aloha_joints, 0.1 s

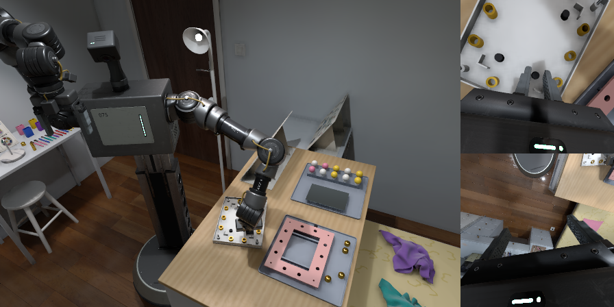R joints 164 4 -121 98 -52 69 -172, 384 -51 671, 0 0 -100, 0 100 0, 110. L joints 64 60 -114 93 -67 2 127, 256 473 42, -48 -3 -88, -8 100 0, 24. Torso joints 844. Base. Camera 1132 460 1100, -81 -4 -59, 0 100 -6
[1.115, 1.041, -1.985, 1.621, -1.173, 0.031, 2.216, 0.22, 2.854, 0.073, -2.108, 1.710, -0.911, 1.209, -3.009, 1.00, 0.844, 0.000, 0.000, 0.000]

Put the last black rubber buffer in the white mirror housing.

[1.192, 1.118, -1.972, 1.705, -1.261, 0.032, 2.195, 0.22, 2.854, 0.073, -2.106, 1.711, -0.911, 1.209, -3.007, 1.00, 0.844, 0.000, 0.000, 0.000]
